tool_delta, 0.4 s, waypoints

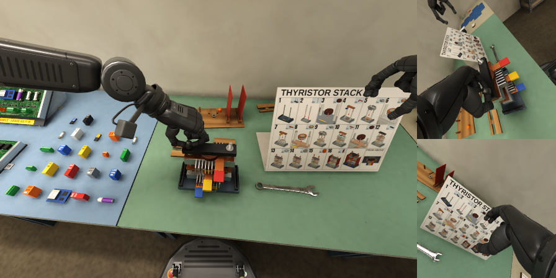R 404 247 303, 0 100 0, 0 0 100, 62, tips 15 8 124, 23 85 125, 6 85 126, -10 41 66, -21 39 59. L -52 363 262, -1 100 0, -100 -1 -6, 6, tips 18 -31 106, 18 -60 107, 7 -44 73, -10 -40 65, -21 -39 59. Base. Head 0 48. Camera 563, 0 79 62, 100 0 0

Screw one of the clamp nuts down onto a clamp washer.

R501501500500500500501t500500500r500500499l500500499 L501498501500500604494t501489496i502508497m500500496r500500496l501499496 B500500500 E501500
